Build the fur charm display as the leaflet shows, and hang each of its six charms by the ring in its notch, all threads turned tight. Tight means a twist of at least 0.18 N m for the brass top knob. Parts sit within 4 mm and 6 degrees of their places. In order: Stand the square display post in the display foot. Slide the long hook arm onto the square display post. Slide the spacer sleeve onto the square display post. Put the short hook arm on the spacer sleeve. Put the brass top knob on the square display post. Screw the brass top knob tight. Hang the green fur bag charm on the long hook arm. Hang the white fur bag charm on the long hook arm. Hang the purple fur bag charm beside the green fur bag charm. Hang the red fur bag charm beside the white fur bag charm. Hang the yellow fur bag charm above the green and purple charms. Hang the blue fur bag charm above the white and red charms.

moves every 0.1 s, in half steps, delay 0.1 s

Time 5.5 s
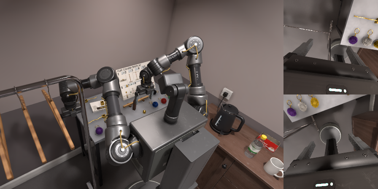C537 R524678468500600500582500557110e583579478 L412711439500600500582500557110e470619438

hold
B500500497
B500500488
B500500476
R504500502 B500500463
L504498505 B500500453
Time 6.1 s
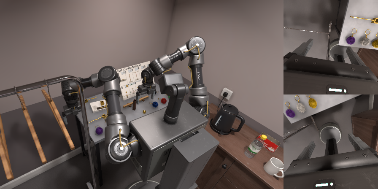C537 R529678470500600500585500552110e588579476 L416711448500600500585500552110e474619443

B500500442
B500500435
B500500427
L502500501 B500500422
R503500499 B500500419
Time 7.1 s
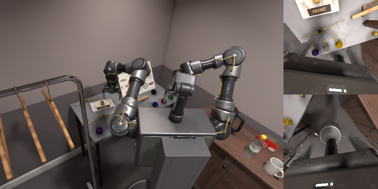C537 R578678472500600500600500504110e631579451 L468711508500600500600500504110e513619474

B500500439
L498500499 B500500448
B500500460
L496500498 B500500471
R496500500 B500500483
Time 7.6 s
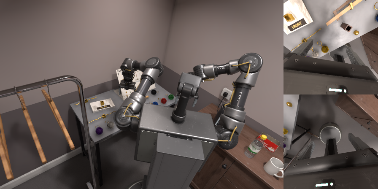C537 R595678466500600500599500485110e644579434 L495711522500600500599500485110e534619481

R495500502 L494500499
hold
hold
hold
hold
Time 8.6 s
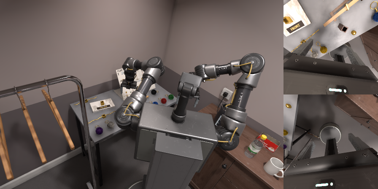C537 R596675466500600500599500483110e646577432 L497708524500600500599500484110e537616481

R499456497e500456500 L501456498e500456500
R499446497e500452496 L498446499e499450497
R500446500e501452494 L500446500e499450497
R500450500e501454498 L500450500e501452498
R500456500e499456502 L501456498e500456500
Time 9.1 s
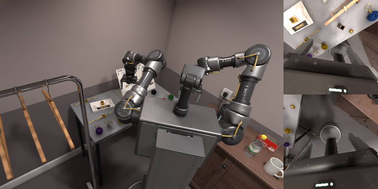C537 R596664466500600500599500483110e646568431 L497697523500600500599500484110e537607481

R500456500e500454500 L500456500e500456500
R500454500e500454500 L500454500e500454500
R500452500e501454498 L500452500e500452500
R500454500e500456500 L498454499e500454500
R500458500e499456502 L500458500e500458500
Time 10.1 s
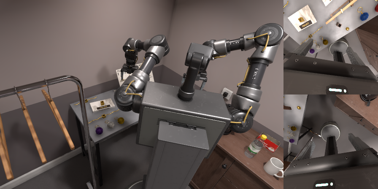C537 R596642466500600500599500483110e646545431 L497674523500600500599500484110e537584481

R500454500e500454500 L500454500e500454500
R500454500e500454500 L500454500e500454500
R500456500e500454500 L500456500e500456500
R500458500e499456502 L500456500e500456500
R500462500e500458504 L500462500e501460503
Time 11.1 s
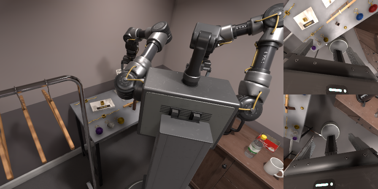C537 R596626466500600500599500483110e646527432 L497658523500600500599500484110e537567482

hold
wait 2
B503500505
B507500514
B513500524
L495502504 B517501534
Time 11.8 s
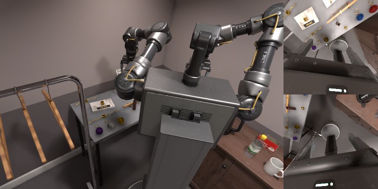C537 R596626467500600500599500485110e645527434 L495658523500600500599500485110e536567482

B522501543
R494500506 B526501551
B531502558
R497500501 L498500499 B534502566
L496500498 B537502571
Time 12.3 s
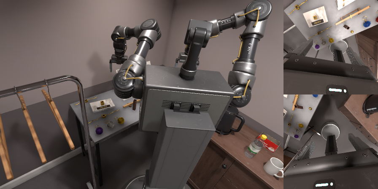C537 R579626486500600500600500504110e632527467 L470658523500600500600500504110e515567491

B539503575
B542503581
B543503583
B544503584
B544504586
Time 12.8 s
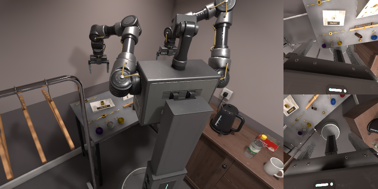C537 R552626507500600500596500528110e611527498 L437658515500600500596500528110e491567495

B544504585
B543504582
B541503578
B539503574
B537503570
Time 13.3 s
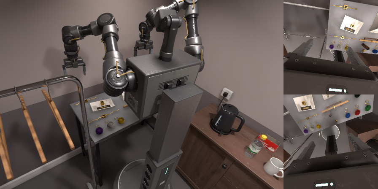C537 R513626522500600500583500556110e572527531 L401658495500600500583500556110e459567492

B534503566
B530502558
L501500498 B526502548
B522501541
L504498500 B517501532
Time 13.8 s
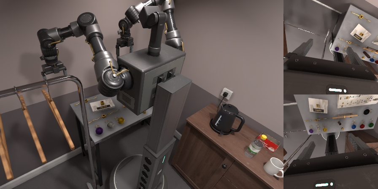C537 R482626525500600500568500573110e538527547 L379659474500600500568500573110e437567484

B512501524
L504496502 B507501515
R506498501 L504498502
hold
L504498500
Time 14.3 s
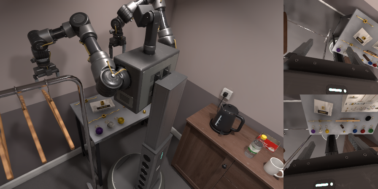C537 R473626525500600500563500578110e527527551 L373659466500600500563500578110e430567481

R503500499
hold
hold
hold
hold
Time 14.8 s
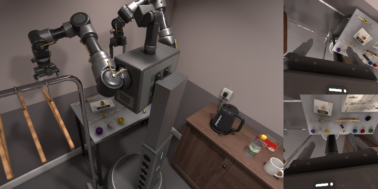C537 R473626525500600500563500578110e527527551 L374658466500600500563500578110e430567481

hold
R506514506495508502460 B500500500
R508532514490516501460
R514556524483524502460
R519570528478530502500
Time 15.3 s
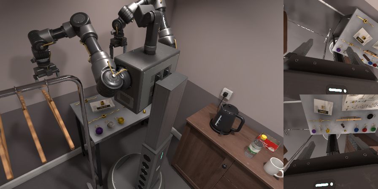C537 R474628526499600497567503575110e527529555 L374658466500600500563500578110e430567481

R524578531477534501460
R527580531479536500460
R528580529479536500462e517588594
R528578524479536500500e527602597
R529580527480536498500e534610592
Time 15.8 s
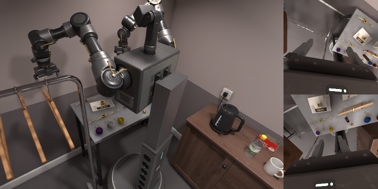C537 R480649534495597478586516548032e531552582 L374658466500600500563500578110e430567481

R530580528480536498500e542614582
R533580527482536499500e549612573
R534580525483536498500e554604559
R535582524483536498500e562612550
R536582522481538497500e569610540
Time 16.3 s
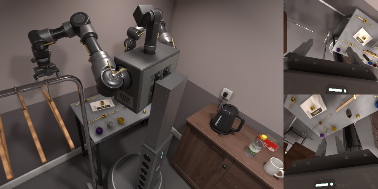C537 R488669540488593465597519517030e543579599 L374658466500600500563500578110e430567481

R536584522481538497500e576604532
R537582525483536498500e580602521
R537584525483536498500
R539584524483538498500
R540586522483538498500
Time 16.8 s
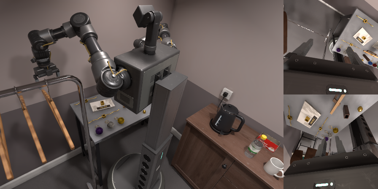C537 R496688545478588457598517486030e559599604 L374658466500600500563500578110e430567481

R541586520483538498500e583576491
R541588520482538499500
R542590523482538499500
R543590526484538500500
R542590523483538502500
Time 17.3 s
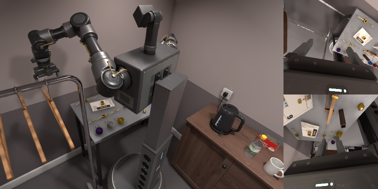C537 R507712551464581453586510450030e580619601 L374658466500600500563500578110e430567481

R542592523483538502500
R542590523482536504500
R538580523484532505500
R529566518486526504500
R517544511492518502500
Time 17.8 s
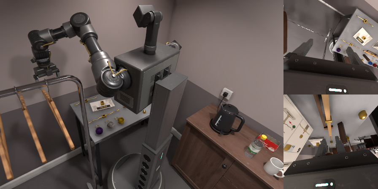C537 R517734557449573455568502426030e587631596 L374658466500600500563500578110e430567481

R509526505495512502500
R504510502
hold
hold
hold
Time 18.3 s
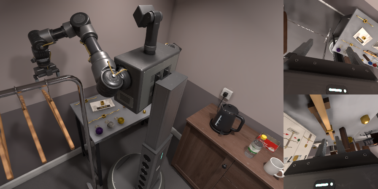C537 R519739558445571456562500422030e588633595 L374658466500600500563500578110e430567481

R483514489e476514503
R468530476
R453548465
R450558461500500500500
R456554464
R467540473
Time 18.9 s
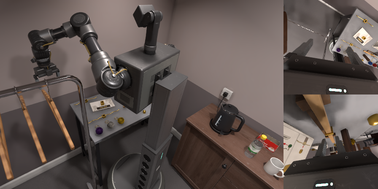C537 R511747552445571456562500422030e578642595 L374658466500600500563500578110e430567481

R480528482
R486518488
R490510492
R495506497
hold
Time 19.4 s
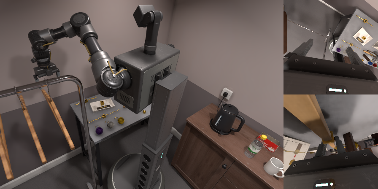C537 R506754548445571456562500422030e572649593 L374658466500600500563500578110e430567481

R500500500
hold
R500500500500500500470
hold
hold
hold
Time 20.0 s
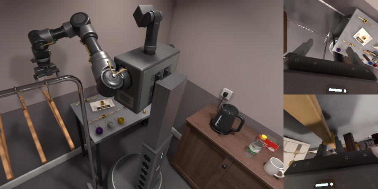C537 R506755548445571456562500422019e571650592 L374658466500600500563500578110e430567481

hold
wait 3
R496468500496504498500
R490436501491510495500
R477426505485520490500
R468440505479526484500
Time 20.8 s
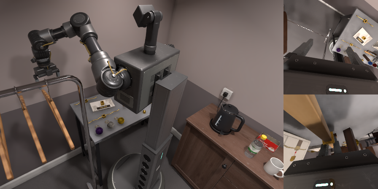C537 R505749548444570456560497420016e573646594 L374658466500600500563500578110e430567481

R459450505476530482500e488472514
R457456504476530482500e484478512
R456460501477530483500
R457462499477530483500
R461464497477530483500
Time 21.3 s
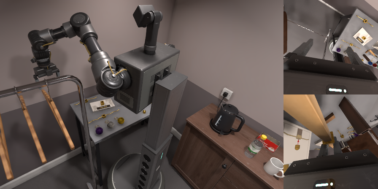C537 R495736549443570456537474411016e572640597 L374658466500600500563500578110e430567481

R462466495476530482500
R464470491476530482500
R464470491476530482500
R464472491477530483500
R466474491477530483500
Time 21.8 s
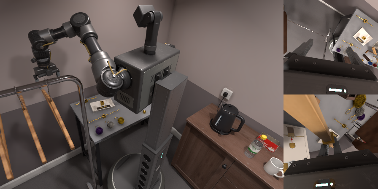C537 R486728548443570457507452413016e569638598 L374658466500600500563500578110e430567481

R467476489477530483500
R470478488476530482500
R468478487475532484500
R468480487476532482500
R467482489477532483500
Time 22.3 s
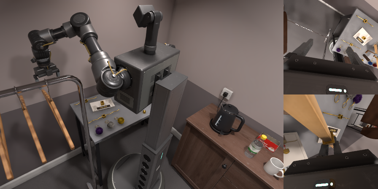C537 R478723546442569458477436426016e564638598 L374658466500600500563500578110e430567481

R467482489477530483500
R468484487475530484500e472500501
R470484488475530484500
R470488488476530482500
R470488488477530483500
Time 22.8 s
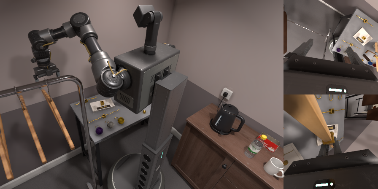C537 R470719543441569459451428450016e558639598 L374658466500600500563500578110e430567481

R470490488477532483500
R470492488476532485500
R472494489475532484500
R471494491475530484500
R471494491475530484500
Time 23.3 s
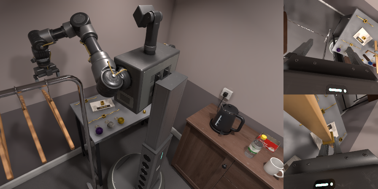C537 R462716540440569461431430481016e552641597 L374658466500600500563500578110e430567481

R471496491476530485500
R474498490476532485500
R473498492476532485500
R473498492476532485500
R472500494475530484500e474506493
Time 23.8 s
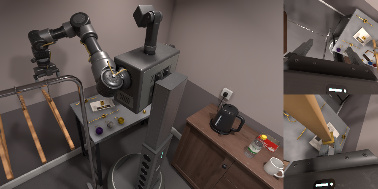C537 R455716538439569462422439515016e547644596 L374658466500600500563500578110e430567481

R473500495475530484500e474504493
R471500495476532485500e477506492
R473502495476532485500e480512491
R476502494475530487500e481514489
R475504495475530487500e482512490
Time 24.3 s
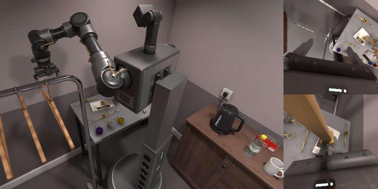C537 R448716536438570464423457548016e541646594 L374658466500600500563500578110e430567481

R474502497475532487500
R476504498476532485500
R476504498476532485500
R476506498475530487500
R478506499475530487500
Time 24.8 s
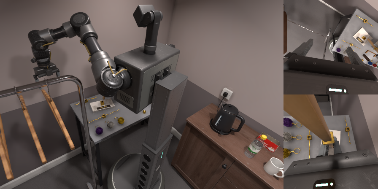C537 R441717536438570466438481576016e536650590 L374658466500600500563500578110e430567481

R480504498477528488500
R485504499482524490500
R491502500488516493500
R496500500493508496500
R498500499496504498500
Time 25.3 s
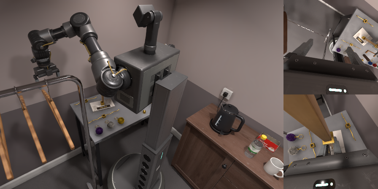C537 R437719536437571467453498588016e534652588 L374658466500600500563500578110e430567481

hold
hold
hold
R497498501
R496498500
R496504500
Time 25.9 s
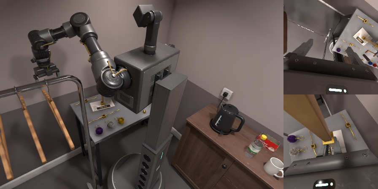C537 R437719535437571467454500589016e534652588 L374658466500600500563500578110e430567481

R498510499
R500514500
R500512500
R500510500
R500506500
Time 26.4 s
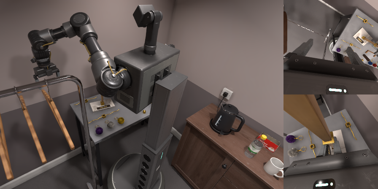C537 R436721535437571467454500589016e533654587 L374658466500600500563500578110e430567481

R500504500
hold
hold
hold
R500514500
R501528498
